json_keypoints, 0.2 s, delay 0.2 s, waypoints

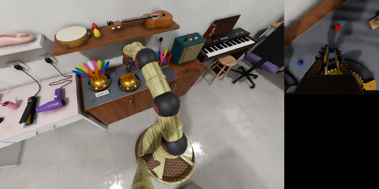R 827 89 46, 20 1 -98, -41 -91 -10, 18. Base. Camera 46 173 808, 49 -15 -86, -29 -96 0
{"arm": {"points": [803.1, 87.7, 163.5, 834.8, 106.7, 47.8, 819.3, 72.2, 44.1]}, "base": [0.0, 0.0, 0.000]}

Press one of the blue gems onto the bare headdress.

{"arm": {"points": [742.1, 116.5, 222.0, 777.1, 125.1, 107.1, 767.9, 107.5, 104.7]}, "base": [-0.5, -0.5, 0.000]}
